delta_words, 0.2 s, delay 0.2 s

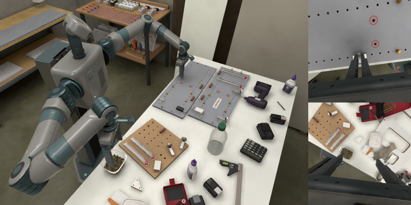R -179 806 509, 0 100 -1, -13 -1 -99, 122. L 204 1129 1432, 0 100 0, -52 0 -85, 11. Base. Camera 1971, -1 71 70, 100 2 0

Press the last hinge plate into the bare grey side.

R right 0 tipaway 0 L down 9 close 11 B500500500
